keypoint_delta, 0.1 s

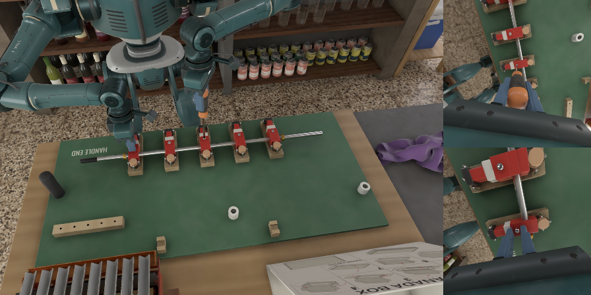R -272 764 610, 0 100 0, 15 0 -99, 16. L -53 616 642, 1 100 0, -28 0 -96, 29. Base. Camera 1655, 0 79 62, 100 0 0

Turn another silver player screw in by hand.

R500500499483500492518500508 L499504500499500533501500466
